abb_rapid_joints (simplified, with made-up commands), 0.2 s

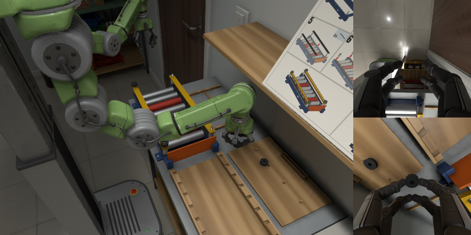R joints 10 0 35 72 151 120 -8, 553 -231 71, 19 16 -97, -76 65 -4, 23, tips 18 -19 146, 18 20 146, -18 6 142, -18 -6 142. L joints 40 7 41 69 71 -161 -149, 433 493 151, 0 0 -100, 100 0 0, 39, tips 18 28 146, 18 -28 147, -18 -28 147, -18 27 147. Torso joints 781. Base. Camera 118 -758 799, 25 69 -68, 92 -39 -5
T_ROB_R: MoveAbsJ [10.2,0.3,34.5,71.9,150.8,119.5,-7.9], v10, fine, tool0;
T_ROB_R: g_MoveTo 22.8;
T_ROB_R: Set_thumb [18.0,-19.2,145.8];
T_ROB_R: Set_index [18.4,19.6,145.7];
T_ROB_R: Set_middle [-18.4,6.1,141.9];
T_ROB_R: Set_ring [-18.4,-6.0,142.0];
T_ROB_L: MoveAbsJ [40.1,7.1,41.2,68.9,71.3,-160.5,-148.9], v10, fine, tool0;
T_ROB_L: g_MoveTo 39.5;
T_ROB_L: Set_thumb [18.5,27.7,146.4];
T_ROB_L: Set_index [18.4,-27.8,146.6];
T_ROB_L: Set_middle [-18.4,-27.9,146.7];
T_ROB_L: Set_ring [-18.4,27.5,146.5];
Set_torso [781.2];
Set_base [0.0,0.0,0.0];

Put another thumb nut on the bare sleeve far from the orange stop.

T_ROB_R: MoveAbsJ [3.4,-1.8,34.7,75.3,150.7,118.3,-0.7], v300, fine, tool0;
T_ROB_R: g_MoveTo 7.8;
T_ROB_R: Set_thumb [18.1,-5.8,140.8];
T_ROB_R: Set_index [18.4,1.2,138.8];
T_ROB_R: Set_middle [-18.4,0.1,139.3];
T_ROB_R: Set_ring [-18.4,-0.4,139.3];
T_ROB_L: g_MoveTo 39.6;
T_ROB_L: Set_thumb [18.5,28.2,146.3];
T_ROB_L: Set_index [18.4,-27.9,146.5];
T_ROB_L: Set_middle [-18.4,-28.0,146.6];
T_ROB_L: Set_ring [-18.4,27.2,146.5];
